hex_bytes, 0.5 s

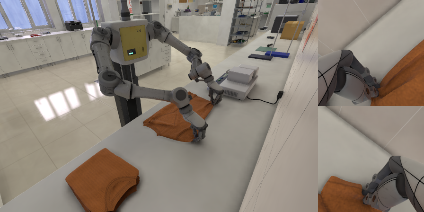R 172 553 545, 2 100 -2, 72 -3 -70, 0, tips 17 41 135, 26 53 135, 5 52 135, -11 51 131. L 349 553 856, 2 100 -2, -72 3 70, 0, tips 17 -43 135, 26 -54 136, 6 -55 136, -11 -52 132. Base. Camera 571, -2 55 83, 100 4 0

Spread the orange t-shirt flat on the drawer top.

80870761F7868067FCFFF800800800800800800800800800800800800805827745889812801FFF800800800800800800800800800800800800800800800
